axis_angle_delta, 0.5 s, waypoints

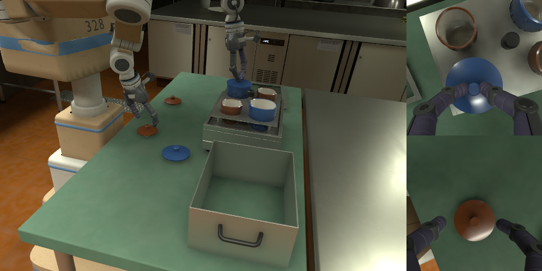R 248 -48 852, 15 31 -94, 90 -44 0, 68, tips 0 -46 146, 0 38 146. L 528 110 988, 23 -6 -97, -27 -96 -1, 11, tips 0 14 145, 0 -14 146. Base. Camera 642 -928 1343, -19 85 -50, 97 25 6

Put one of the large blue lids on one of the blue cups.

right position: 0.0 0.0 0.0; gripper: 4.0; thumb: 0.0 1.5 -0.1; index: 0.0 -1.7 -0.2
left position: 0.1 0.0 -0.1; rotation: -0.92 -0.38 0.06 0.3; gripper: 0.0; thumb: 0.0 -1.9 -0.9; index: 0.0 2.8 -1.5
base: 0.0 0.0 0.0
